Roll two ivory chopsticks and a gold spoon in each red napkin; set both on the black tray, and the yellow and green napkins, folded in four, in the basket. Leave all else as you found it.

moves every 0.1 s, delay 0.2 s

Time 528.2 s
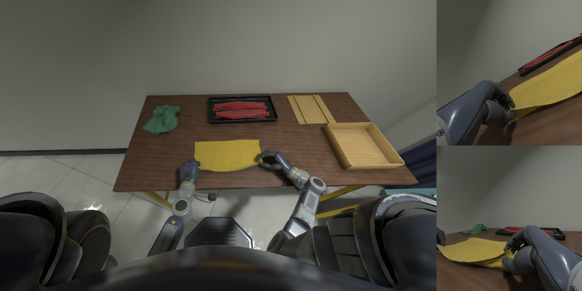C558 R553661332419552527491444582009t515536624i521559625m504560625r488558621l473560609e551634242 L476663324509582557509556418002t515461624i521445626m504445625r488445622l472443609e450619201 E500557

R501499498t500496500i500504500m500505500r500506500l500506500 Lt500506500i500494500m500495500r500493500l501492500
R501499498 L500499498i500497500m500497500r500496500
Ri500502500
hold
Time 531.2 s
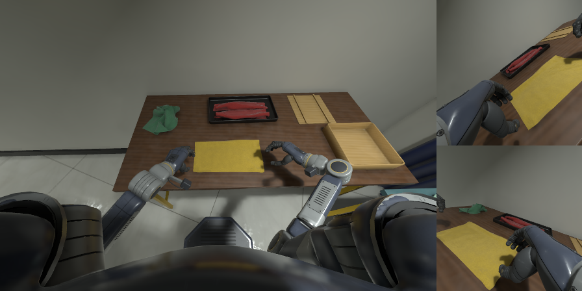C558 R560644329445583513473468591044t515517624i521576626m504576625r487577622l473579609e552634242 L470643322521595525476529407044t515483624i521423626m504423625r487423622l472420610e408617222 E500557

R498491507499499494500 L500493502498505500500
R499495504499499496500 L500495501499503500500
R500497501
L501499499500500500500
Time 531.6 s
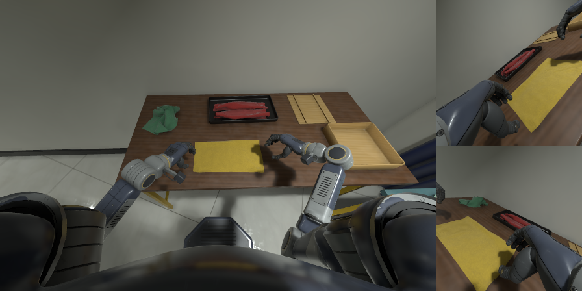C558 R559640334455589508467475591046t515516624i521577626m504577626r487578622l472580609e562633244 L470640323523596518468525409046t515484624i521423626m504423625r487422622l472420610e404617229 E500557

hold
R500500499
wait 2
R499501500499501499500 L500501501499499500500
R498502501498502498500 L501502504498498501500
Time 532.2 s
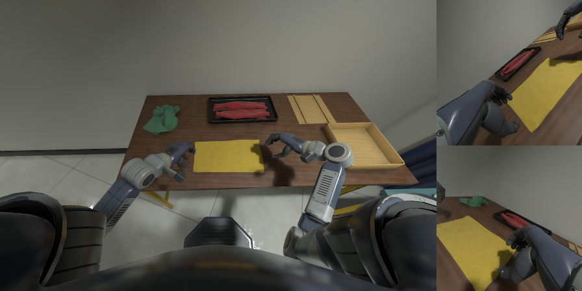C558 R560639334456589508466475591046t515516624i521577626m504577626r487578622l472580609e564633245 L470640323523596518467525409046t515484624i521423626m504423625r487422622l472420610e404617230 E500557

R496503503497503496500 L503503508496497502500
R494505504495504494500 L505505511494496503500
R493507505493506492500 L506507514492494503500
R492508506492507491500 L507508515492493504500e544524521
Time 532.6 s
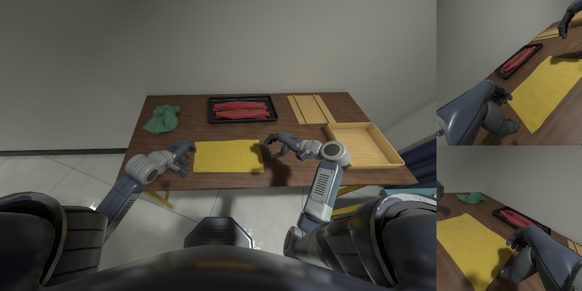C558 R559641335460591506469480593046t515516624i521577626m504577626r487578622l472580609e564633245 L471641326520597514470520407046t515484624i521423626m504423625r487422622l472420610e408620233 E500557

R493507505494506493500 L506506513494494503500e548521515
R495505503496504495500 L504505508495496502500e544515508
R496503502496503496500 L502507504495496502500e554512499
R496503502496503496500 L502509503496496502500e578509494
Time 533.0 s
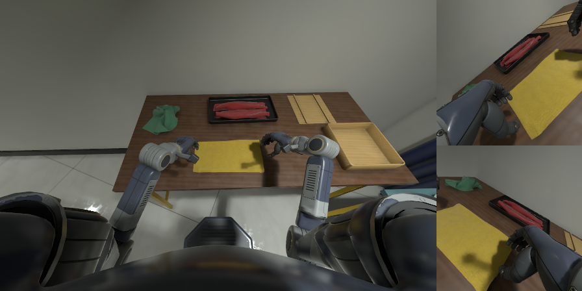C558 R556644337471596499476493597046t515516624i521577626m504577626r487578622l472580609e565633246 L474644332515599505478508403046t515484624i521423626m504423625r487422622l472420610e425630241 E500557

R496505503496503496500 L504505506496497502500e595501499
R493508505495505494500 L508507511493496503500
R491511507492507491500 L508506521492493504500
R489512508491508490500 L509510521491492504500
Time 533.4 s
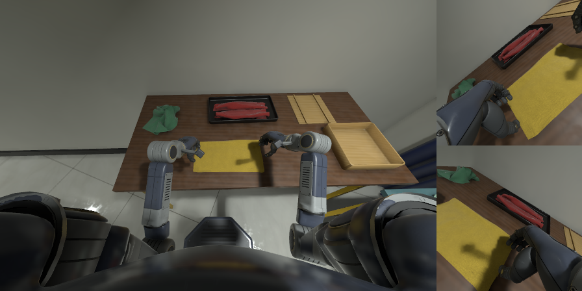C558 R554647339477597494480501598046t515516624i521577626m504577626r487578622l472580609e568632248 L475648334512599498483500401046t515484624i521423626m504423625r487422622l472420610e455633241 E500557

R489512508492508490500 L507512519491492504500
R490511507494507491500 L506511516492494504500
R491511506494505493500 L506511513494495503500
R493511504496504495500 L505511509496496502500
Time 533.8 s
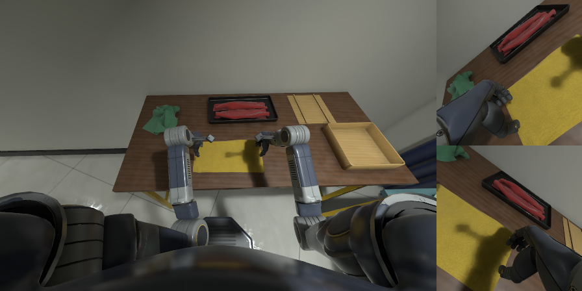C558 R550652342490598484493516599046t515516624i521577626m504577626r487578622l472580609e573631255 L478652342508598484495485401046t515484624i521423626m504423625r487422622l472420610e480627252 E500557

R495510503498502497500 L504510507497497502500
R496510502499501499500 L503509504
R497510502 L502510502
R497510501 L501511501
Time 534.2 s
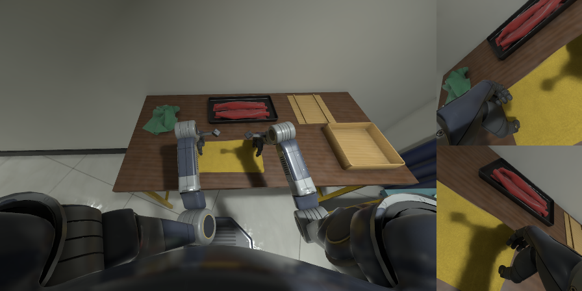C558 R548657344495598479499521598046t515516624i521577626m504577626r487578622l472580609e575629260 L480657346505597478500478402046t515484624i521423626m504423625r487422622l472420610e485623258 E500557

R497510501 L501510501
R498510500 L501510500
R498509500 L501509500
R499506500 L501506500
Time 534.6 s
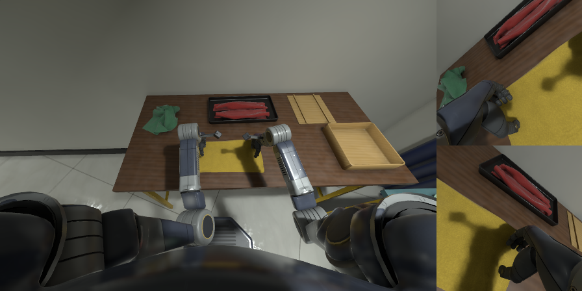C558 R547662345495598478500522598046t515516624i521577626m504577626r487578622l472580609e574629260 L481662347505597478500478402046t515484624i521423626m504423625r487422622l472420610e484623258 E500557

R499503500 L500504500
hold
R499500499
hold
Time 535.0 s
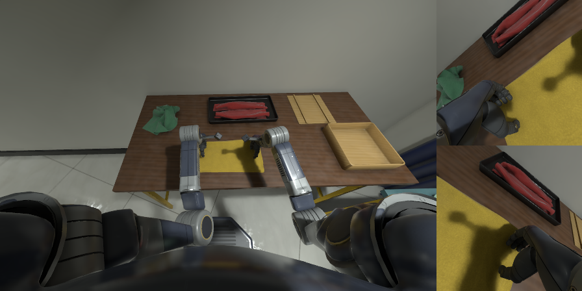C558 R547664345495598478499522598046t515516624i521577626m504577625r487578622l472580609e573630259 L482665348505598478500478402046t515484624i521423626m504423625r487422622l472420610e483624258 E500557

Lm500499500
hold
R500499500m500501500
R500499501
R499499503 L499500500
R499499505
R499500506e508495510 L499500500
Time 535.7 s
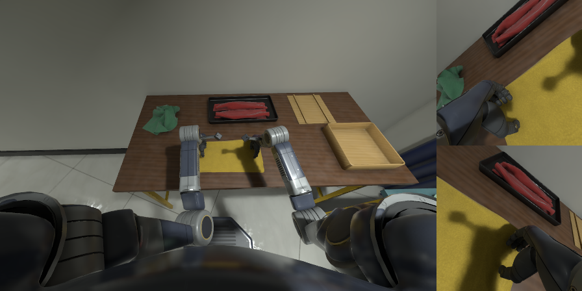C558 R547665346495598479500521598047t515516624i521577626m504578625r487578622l472580609e573630260 L482665348505598478500478402046t515484624i521423626m504423625r487422622l472420610e483624258 E500557

R499500506e508495510 L500500501
R500499506e505496509 Li500499499
R499499506e502497508
R499499504 L499499500
